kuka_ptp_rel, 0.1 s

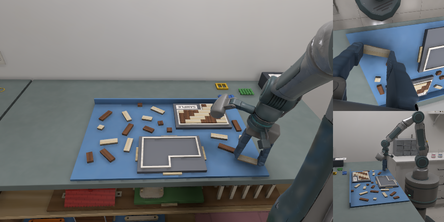R joints 32 4 133 15 43 -4, 359 -154 44, 11 14 -98, 61 77 17, 60. Torso joints 29. Base. Camera -37 245 597, 75 -26 -61, -30 -95 4

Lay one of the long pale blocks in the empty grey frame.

PTP_REL {A1 -3.44, A2 -0.79, A3 0.44, A4 -0.09, A5 0.13, A6 1.41}
GRIP(58.0)
